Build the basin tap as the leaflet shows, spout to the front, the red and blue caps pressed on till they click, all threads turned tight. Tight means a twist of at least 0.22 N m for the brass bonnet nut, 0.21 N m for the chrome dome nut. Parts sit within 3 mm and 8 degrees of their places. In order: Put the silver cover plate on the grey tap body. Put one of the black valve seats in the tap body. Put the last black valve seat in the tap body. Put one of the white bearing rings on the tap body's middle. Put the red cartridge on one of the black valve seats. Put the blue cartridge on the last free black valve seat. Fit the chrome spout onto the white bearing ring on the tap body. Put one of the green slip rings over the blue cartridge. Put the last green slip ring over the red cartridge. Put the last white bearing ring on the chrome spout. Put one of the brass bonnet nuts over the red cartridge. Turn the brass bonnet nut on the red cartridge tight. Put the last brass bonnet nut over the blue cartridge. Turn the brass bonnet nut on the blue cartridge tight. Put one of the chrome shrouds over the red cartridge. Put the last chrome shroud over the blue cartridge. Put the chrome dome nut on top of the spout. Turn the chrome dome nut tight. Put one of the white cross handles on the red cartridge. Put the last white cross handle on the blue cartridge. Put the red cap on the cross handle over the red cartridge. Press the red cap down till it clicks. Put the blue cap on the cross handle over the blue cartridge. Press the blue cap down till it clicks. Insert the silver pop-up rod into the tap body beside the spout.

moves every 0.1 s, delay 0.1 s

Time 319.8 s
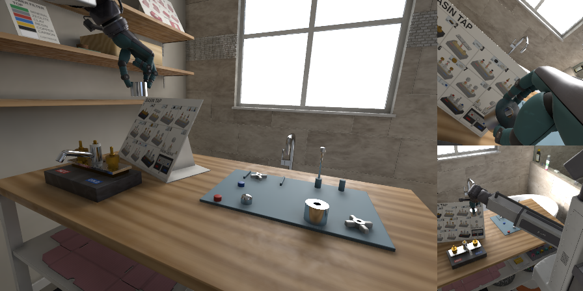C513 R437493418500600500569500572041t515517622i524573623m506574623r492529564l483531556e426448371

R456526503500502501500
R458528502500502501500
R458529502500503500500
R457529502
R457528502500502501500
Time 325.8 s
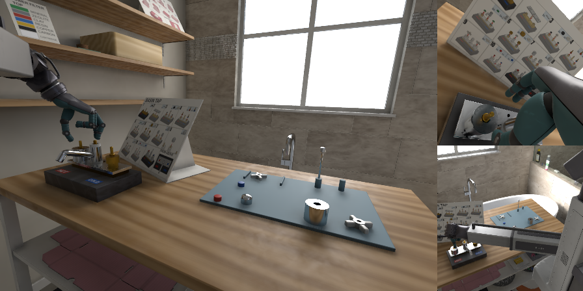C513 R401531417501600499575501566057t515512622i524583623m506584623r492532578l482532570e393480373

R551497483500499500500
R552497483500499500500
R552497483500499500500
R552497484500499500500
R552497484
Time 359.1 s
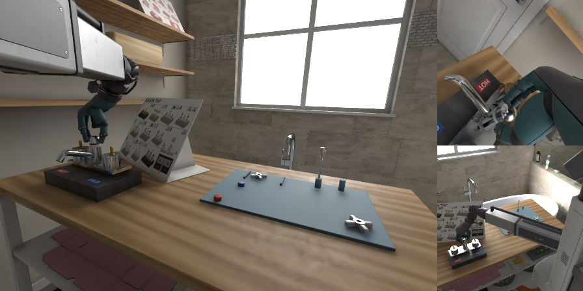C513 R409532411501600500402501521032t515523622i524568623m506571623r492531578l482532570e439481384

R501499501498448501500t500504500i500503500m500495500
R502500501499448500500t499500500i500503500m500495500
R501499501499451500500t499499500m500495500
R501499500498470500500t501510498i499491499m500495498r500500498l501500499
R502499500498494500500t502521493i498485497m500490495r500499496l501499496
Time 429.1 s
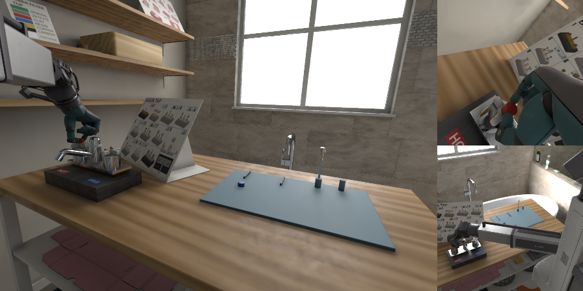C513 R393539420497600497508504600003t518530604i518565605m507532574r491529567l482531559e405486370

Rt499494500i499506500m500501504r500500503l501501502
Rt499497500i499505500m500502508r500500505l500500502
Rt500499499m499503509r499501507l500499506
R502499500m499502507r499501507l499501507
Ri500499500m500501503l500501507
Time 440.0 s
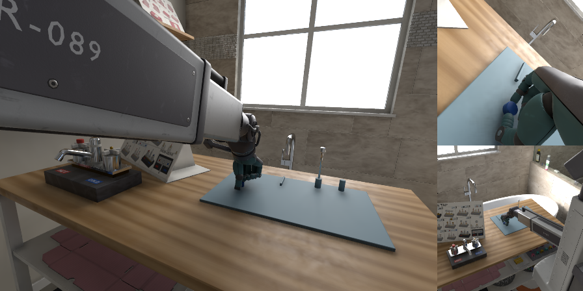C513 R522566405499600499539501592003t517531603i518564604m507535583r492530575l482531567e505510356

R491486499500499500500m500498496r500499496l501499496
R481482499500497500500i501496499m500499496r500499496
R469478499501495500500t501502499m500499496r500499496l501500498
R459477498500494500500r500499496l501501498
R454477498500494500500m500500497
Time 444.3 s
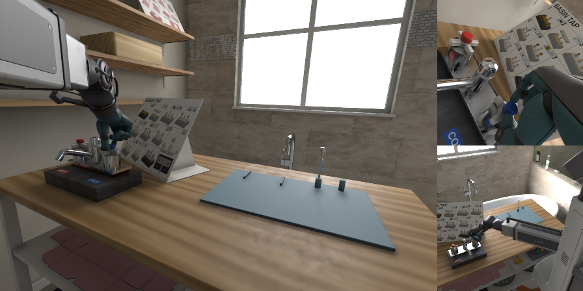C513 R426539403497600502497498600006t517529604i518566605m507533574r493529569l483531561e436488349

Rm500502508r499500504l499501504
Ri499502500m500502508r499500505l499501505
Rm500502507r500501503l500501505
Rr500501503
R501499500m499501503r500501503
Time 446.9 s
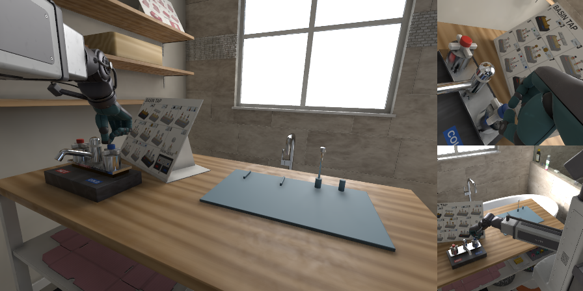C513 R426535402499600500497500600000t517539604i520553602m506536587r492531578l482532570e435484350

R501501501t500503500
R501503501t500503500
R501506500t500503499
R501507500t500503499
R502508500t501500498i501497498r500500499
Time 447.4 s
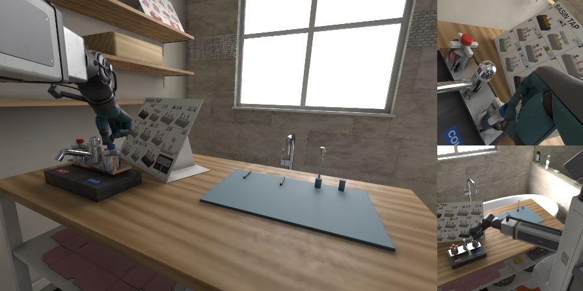C513 R426537402499600500497500600000t517542603i520554603m506536587r492531578l482532570e435485350

R502510501t502507495i502491494m500499497r500499496l501500498
R501512501t503515489i503485488m500498496l501499496
R501514501t504519487i504483486m500498496r500499496
R501516501t504519488i504484488m500498496r500499496l502499496
R501516501m501498496r500499496l502500496
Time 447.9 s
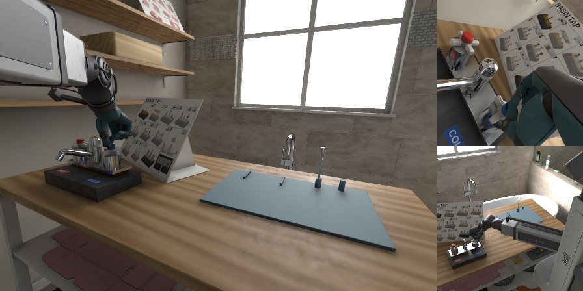C513 R426538402499600500497500600000t517542599i521551599m506535582r492530574l483531566e435487350

Rt504519489m501499496r500499496l501500496
R501501502500500500500m500499496r500499496l501499496
Rm500499496r500499496l500499496
Rt504520487i504484487m500499496r500499496
Ri504484486m500499496r500499496
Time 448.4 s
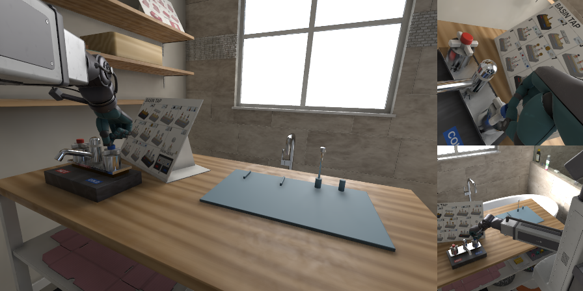C513 R426537403499600500497500600000t517542601i520550600m507532576r492528568l483530559e435486350

Rm500499496r500500496l500501498
R501502500m500500497
Rm500500497
R501501500t504519486i504485485m500501498r500501498
R501500500t504518486
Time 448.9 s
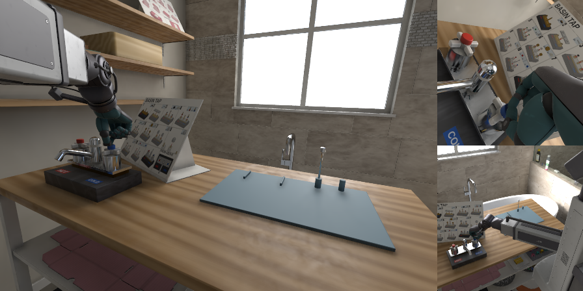C513 R426537403499600500497500600000t517542601i520551601m507532570r492529564l483531556e435486350

R502499500t503516488i504487487m500500498r500500497l501500499
R502494499t502511492i503491491m500499497l501500497
R505489499499500500500t502508494i503494493m500499498l500500498
R520483500499503500500t502502498i502500497m500500503r499500502l500500502
R538479501500505499500t500491502i499511502m500501508r499501510l500500507
R549483502500506498500t499483504i498520505m499503513l499501516
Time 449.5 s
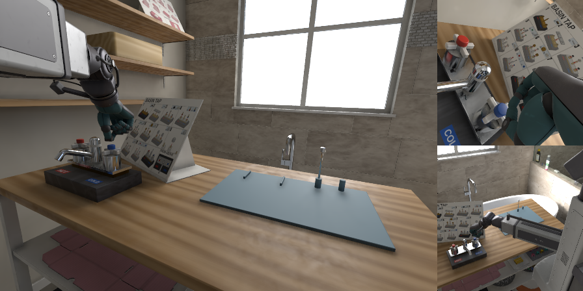C513 R429533402499600499499501600000t517542601i521552599m507532569r492528563l483531555e438482350

R552490503499507498500t500484504i497517505
R553494503500507498500i498509503m499503509r500501503
R554498502500507498500t501497500i499502501m500502507r500501503l501501502
R555500502500507498500t500500499i499499500r500501503l501501502
R554501503499507498500m500501502r499501503
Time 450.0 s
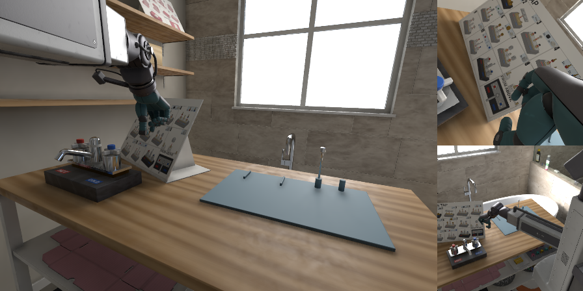C513 R457527403502600499511501599013t517525605i518571605m506535585r492530575l481532569e456477350

R553501503499507497500t500501500
R554500503500507497500i500499500
R554500502500507498500t500501500
R554500502500507498500
R554500502499506498500t500501500
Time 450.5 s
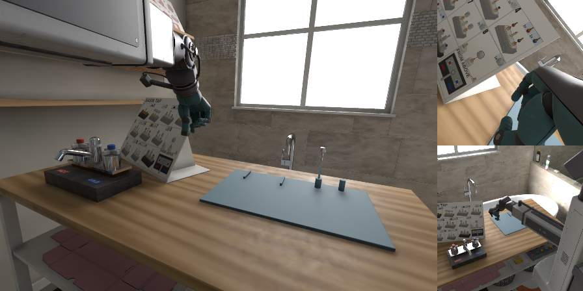C513 R489527404505600498525501597012t517526604i518570605m506536587r491531578l481532571e480477352

R554500502499506498500
R553501503499507497500
R553501503500507497500
R554500502500507498500
R554500502499507498500
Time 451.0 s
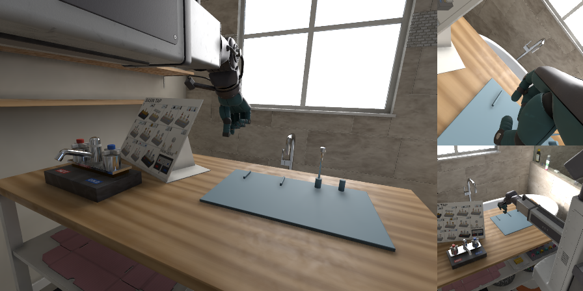C513 R518527404508600496537501593011t517527604i518569605m506536587r491531578l481532571e501477356

R553500503499507498500
R554500503499507498500
R554500502500507498500
R554501502500507498500
R553501502499506498500
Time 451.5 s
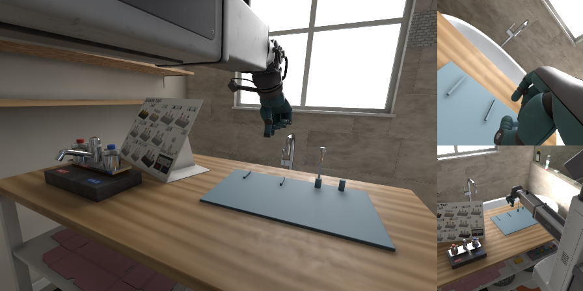C513 R548527405510599493549501587011t517527604i518569605m506536587r491531578l481532571e522477361

R553500502499506497500
R553500503499507497500
R552502503499507498500
R544508502499506498500
R532513501500504499500
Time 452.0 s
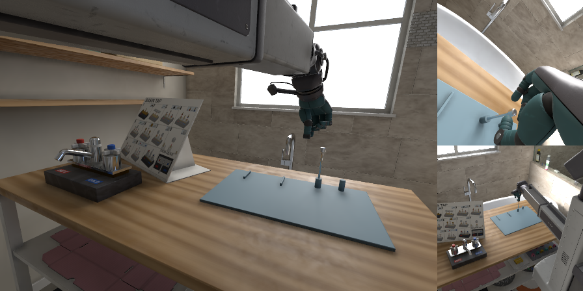C513 R574528405512599490558502581011t517527604i518569605m506536587r491531578l481532571e540478365

R518509500500502499500
hold
hold
hold
hold
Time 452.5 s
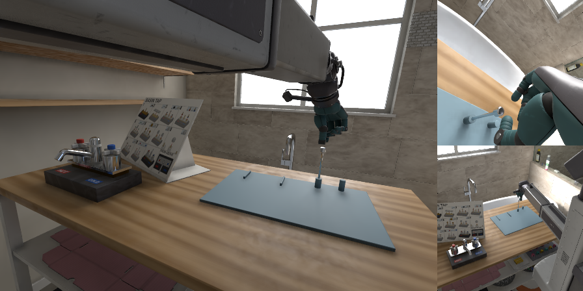C513 R582532405512599489562501579011t517527604i518569605m506536587r491531578l481532571e547481367

hold
hold
R499501500
hold
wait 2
R501507499
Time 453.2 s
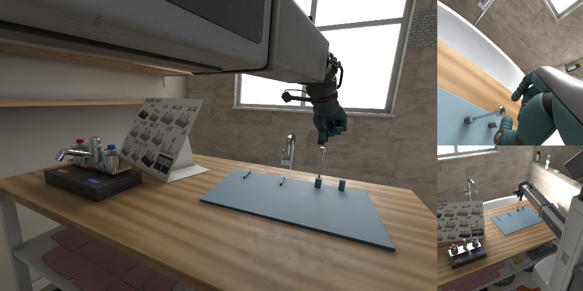C513 R582532405513599489562501579011t517527604i518569605m506536587r491531578l481532571e546481367

R501514499
R500514499
R500509500
R501506500
R501505500
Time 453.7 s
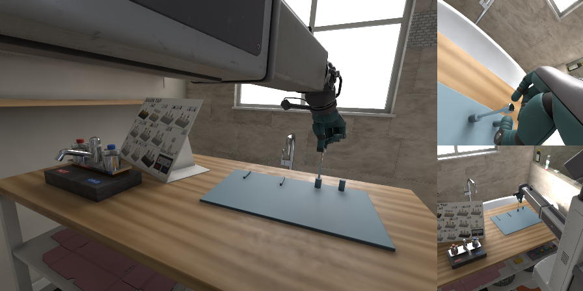C513 R582537405513599489562501579011t517527604i518569605m506536587r491531578l481532571e546485366

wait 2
Rt500501500
Rt500504500i500497500
Rt500504500
Ri500497500
Rt500502500i500497500
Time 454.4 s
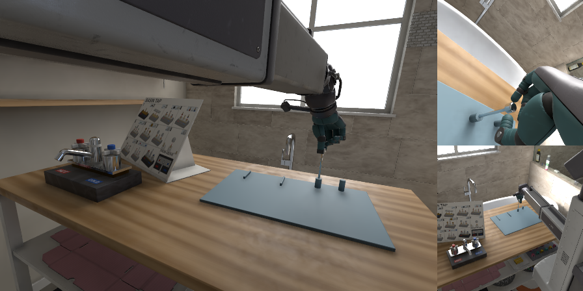C513 R582538405513599489562501579007t517530604i518567605m506536587r491531578l481532571e547487366

Ri500497500
Rt500502500i500497500
Rt500502500i500496499
Rt500503500
Ri500496499
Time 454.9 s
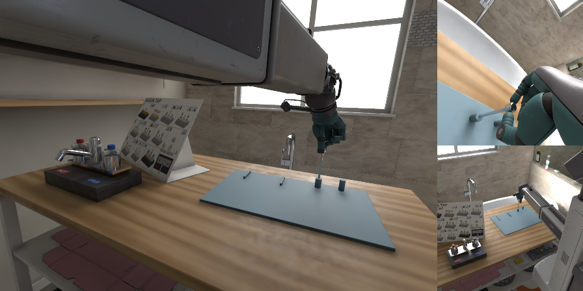C513 R582538405513599489562501579001t517533604i518562605m506536587r491531578l481532571e547487366

Rt500503500
Rt500499499i500500499
Rt501501498i501498498m500499497r500499497l501500498
Rt501502498i501497498m500498496r501499496l502499496
Rt501503498i501496498m500498496r501499496
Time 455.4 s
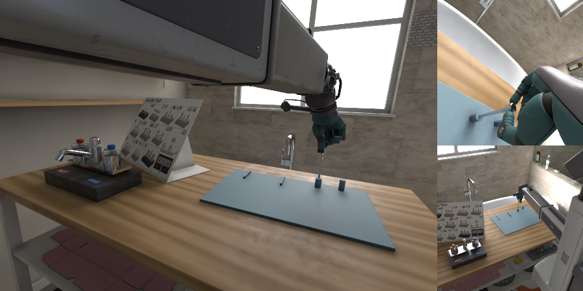C513 R582538405513599489562501579000t518534604i519561604m506536585r491531577l482532569e547487366

R500496500t500503499i500496499m500498496r500499496l502500496
R500492500m500498496r500499496l502500496
R501488500t500504499m501499496r500499496l501499496
R501485500m501499496r500499496l501499496
R500483500i501496498m500499496r500499496
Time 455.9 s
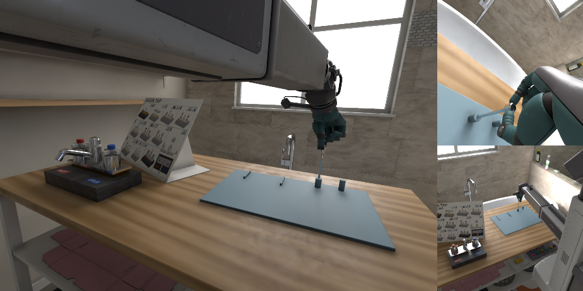C513 R582535405512599489561501579000t518535604i519560604m507533579r492529571l483530563e547482366

R498484501m500499496r500499496
R489487503
R479489505m500500497r500500497l500501499
R475493506
R476498506
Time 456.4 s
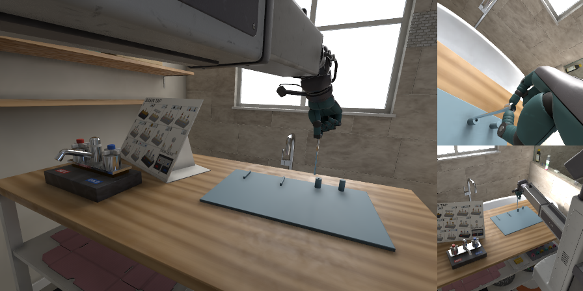C513 R577528407513599489561501579000t518535604i519560604m507532574r492528568l483530559e542477367

R476500506
R478500506r499501498
R487500504
hold
hold
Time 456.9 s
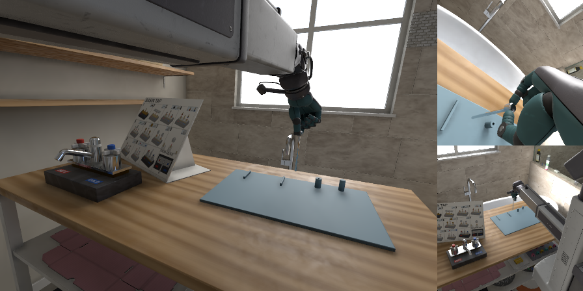C513 R565527410513599489562501579000t518535604i519560604m507532573r492529566l483531558e532477370

hold
hold
R480489500500501500500
R459478501500502500500
R451473501500503500500
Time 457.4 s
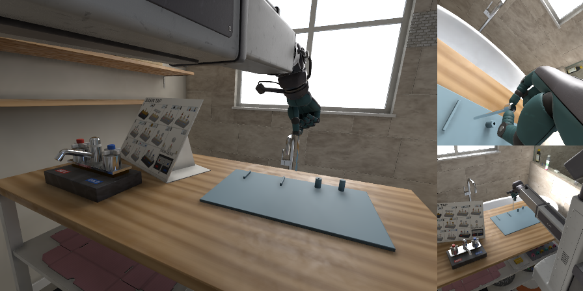C513 R562525410513599489562501578000t518535604i519560604m507532573r492529566l483531558e529475370

R452473501500503500500
R452474501500503500500
R452475501500503500500
R452476501500503501500
R451478501499502501500
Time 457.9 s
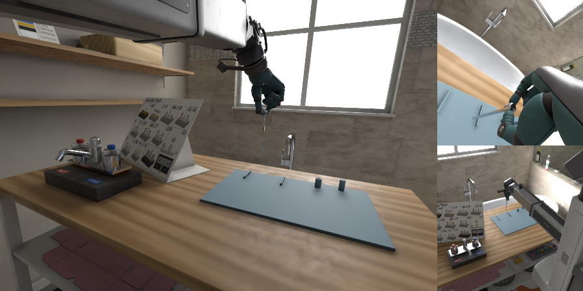C513 R533510411513598488567500574000t518535604i519560604m507532573r492529566l483531558e499461370

R450483502499502501500
R448488502499503501500
R447492501500503500500
R447496501500503500500
R448499501499503501500
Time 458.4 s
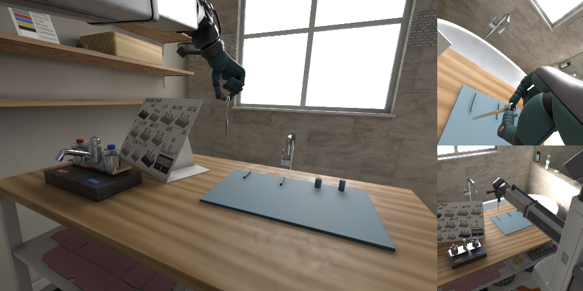C513 R507502412512598487570500571000t518535604i519560604m507532573r492529566l483531558e479456372

R447500502499503501500
R447500501
R447500501500502501500
R448501501500503501500
R448503502499503501500
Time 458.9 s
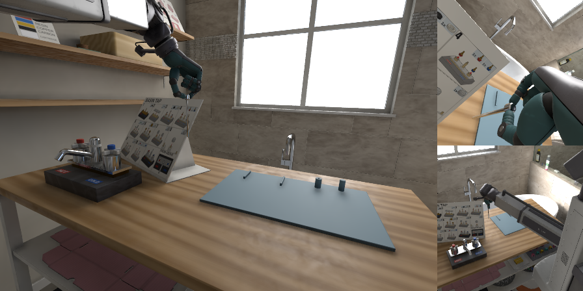C513 R474502413511598486574501567000t518535604i519560604m507532573r492529566l483531558e448456374

R448506502499503500500
R448509501500503501500
R448514501500503501500
R450517501499503501500
R451519502
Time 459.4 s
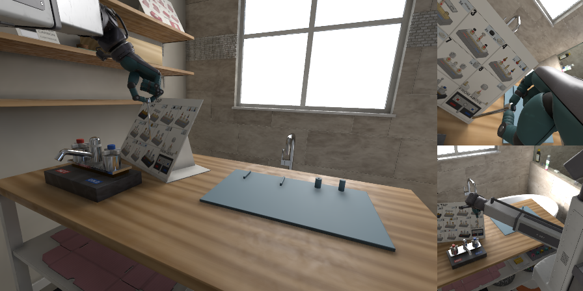C513 R444508415511598485578501562000t518535604i519560604m507532573r492529566l483531558e423461377

R452519502500502501500
R451520501500503500500
R452520501500503500500
R462520501499502501500
R474519501
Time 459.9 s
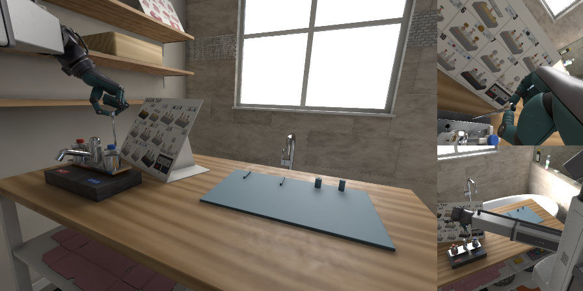C513 R417519416511598484581500559000t518535604i519560604m507532573r492529566l483531558e400471381

R487511501500501501500
hold
hold
hold
R502500500
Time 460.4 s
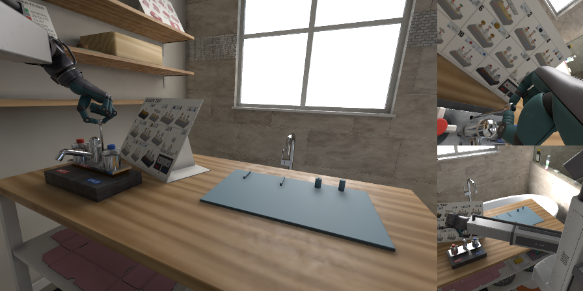C513 R412523416510598484582501557000t518535604i519560604m507532573r492529566l483531558e396473381

hold
R503500500
hold
hold
hold
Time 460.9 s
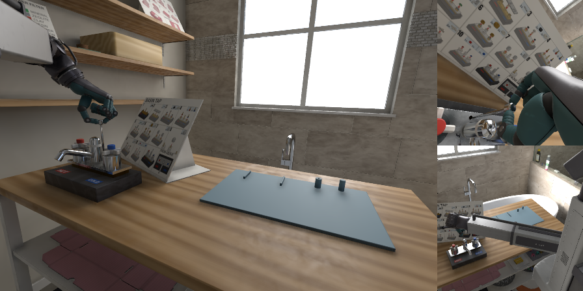C513 R412523416510598484582501557000t518535604i519560604m507532573r492529566l483531558e397473381

R500499502500500501500
R500499502500500503500
hold
R501500501
hold
